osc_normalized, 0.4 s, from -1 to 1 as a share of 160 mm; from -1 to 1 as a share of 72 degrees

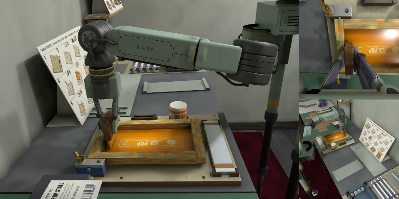R 712 277 96, 2 0 -100, -100 -1 -2, 19. Base. Camera 529 888 454, 9 -90 -42, -100 -7 -7

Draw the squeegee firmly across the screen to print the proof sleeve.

[-0.297, -0.002, -0.001, 0.000, 0.000, 0.000, 0.83, 0.000, 0.000, 0.000]
